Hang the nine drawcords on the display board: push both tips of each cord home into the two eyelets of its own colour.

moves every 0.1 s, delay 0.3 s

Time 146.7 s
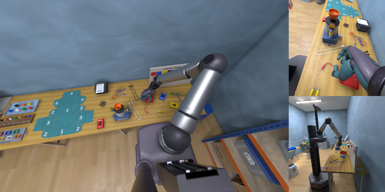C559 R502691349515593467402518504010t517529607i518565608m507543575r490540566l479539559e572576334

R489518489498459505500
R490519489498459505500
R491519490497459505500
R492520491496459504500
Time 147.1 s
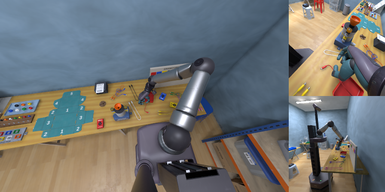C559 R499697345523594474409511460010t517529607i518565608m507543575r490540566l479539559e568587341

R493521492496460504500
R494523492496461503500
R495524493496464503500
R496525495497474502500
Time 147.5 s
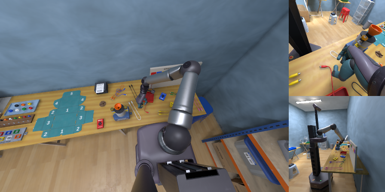C559 R496703343528594482435505424010t517529607i518565608m507543575r490540566l479539559e557596348

R498524496498485501500e480525507
R500517498499493500500e490519504
R501510498
hold
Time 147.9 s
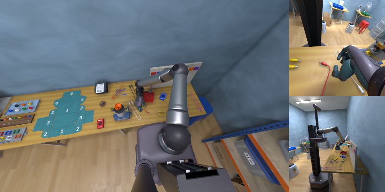C559 R495711341530595488463500407010t517529607i518565608m507543575r490540566l479539559e548604352

hold
hold
R500499499
hold
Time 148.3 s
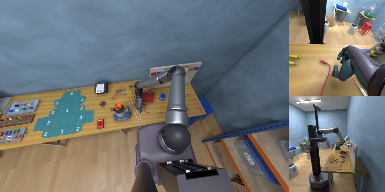C559 R495714341530595488465500406010t517529607i518565608m507543575r490540566l479539559e547607352

hold
hold
R500499499
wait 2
R509510496t500502499i500498499
R518521493500501500500t500507497i501494497m500500498r500501498l500500499
R521532491t500503499i500497499m500500499r500501500l501500500
R518535492t501507497i501493497m500500497r500500498l500500498
R512530495t500499501i500500501m500500501r500500501l500500501
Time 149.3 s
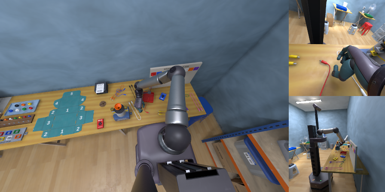C559 R496716341530595488465500406007t517531606i518563607m507543574r490540566l479539559e548609352

R506523497t501505498i501494498m500500499r500500498l500500499
R503513498t499497502i499503502m500500502r500500501l500500501
Ri499503502l500500501
R501502499
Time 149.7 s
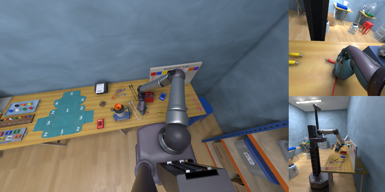C559 R501726339530595488464500407001t518535605i519559606m507543573r490540565l479539559e549615352

Rt500502502i500497502
hold
hold
Rt500503501i501496501
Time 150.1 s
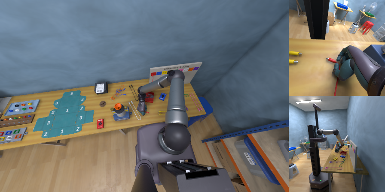C559 R501728339530595488464500407001t518535605i518560607m507543574r490540566l479539560e548616352

Ri500496500
Ri500496500
Rt499502500i500495500
Rt499503500
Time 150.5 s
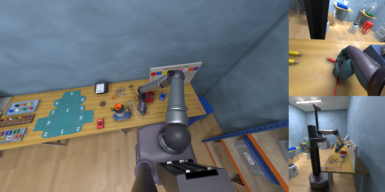C559 R501727339530595488464500407000t518538606i519555608m507543574r490540566l479539560e548616352

Rt499499500
Rt500502499i501497499
Rt501509495i502492495m500500498r500500498l500500498
Rt501514492i503487491m500500497r500500497l501500497
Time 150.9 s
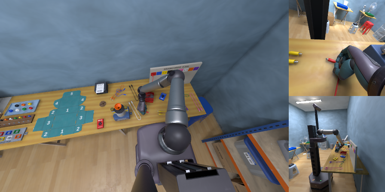C559 R501727339530595488464500407000t518538606i519553608m507543574r490540566l479539560e548615352

Rt501516491i502486491m500500497
Rm500500497r500500497l501501497
Rm500500497r500500497
Rm500500497l500500498
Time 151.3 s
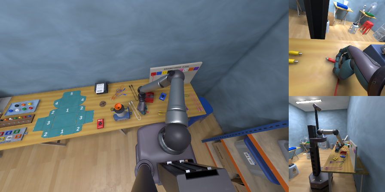C559 R501728339530595488464500407000t519539605i520552607m507543571r490540563l479539557e548616352

Rm500500497r500500497l500500498
Rm500500497l500500498
Rm500500497r500501497l500501498
Rm500500497l500501498
hold
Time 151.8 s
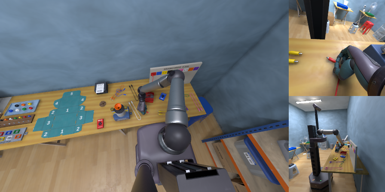C559 R501728339530595488464500407000t518539605i519551607m507543567r491540559l479540554e548616352

R501500499t502520487i504482487m500501498r499501499l500501499
R501494499t504528478i506476478
R501487499500501500500t504528477i506475477r499501499l500501499
R501476500501502500500i506476478m500501499r500501499
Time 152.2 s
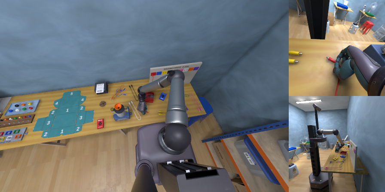C559 R501728339530595488464500407000t518539605i519551607m507543564r491541557l479541552e548616352

R502469502501508500500t504524482i505478482m500501498r500501498l500501499
R503466504503519499500t503521486i504481486r500501498l500501498
R504467506504530497500t502517489i503484489m500501498e536471488
R506469507504537496500t502515491i503486491r500501499l500500499e540472485
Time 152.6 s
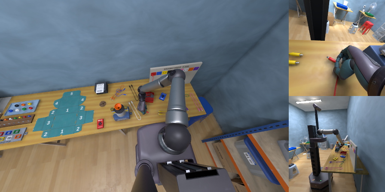C559 R501723339530595488463500407000t518540605i519551607m507545563r490542556l478542551e550611352

R507471508504540496500i503485490m499500500r500501500l500499500e538471483
R507472509503541496500l500499501e536468481
R507473510503542495500m500499501r500500501e531467480
R508474512503542494500m500500501l501500501e530467478
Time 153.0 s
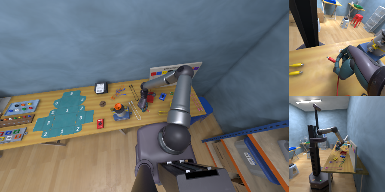C559 R502713341529594483437505423000t518540607i519552608m507546561r490543554l478543549e562601348

R509475513502542494500e526465477
R510476514502542494500m500500501
R511477515501542494500
R512478516500542494500
